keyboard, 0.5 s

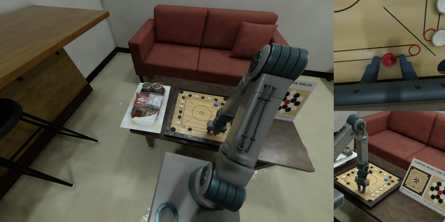R 313 754 347, 0 100 -1, 97 0 -23, 38. Base. Camera 1265, 0 82 58, 100 0 0

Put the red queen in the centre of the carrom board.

> x16
